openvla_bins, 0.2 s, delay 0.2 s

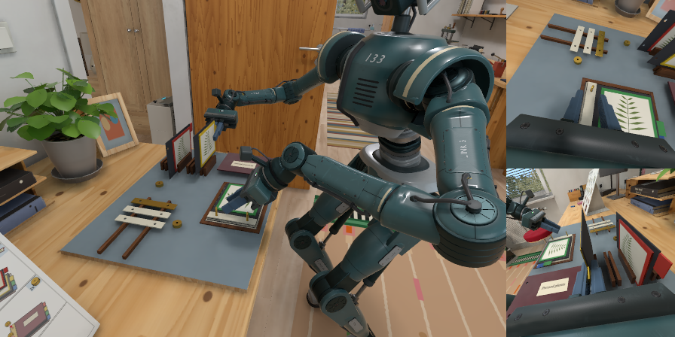R -133 -108 970, -22 74 -64, -98 -13 17, 4. L -56 85 698, -73 50 47, 23 -46 85, 29. Base. Camera 1255, 3 -88 -48

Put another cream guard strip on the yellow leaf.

128 124 126 128 128 128 1 94 130 126 128 128 128 67 128 128 128
